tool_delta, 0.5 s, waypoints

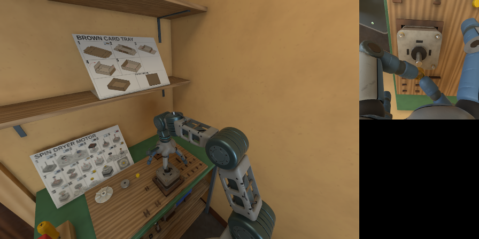R -69 545 482, 0 100 0, -1 0 100, 10, tips 0 -15 127, 97 0 155, 0 14 128, -101 0 154. Base. Camera 727, 0 50 87, 100 0 0

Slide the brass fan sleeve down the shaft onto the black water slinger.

R501501513500500500490t500504496i499500500m500492493r503500502 B500500500
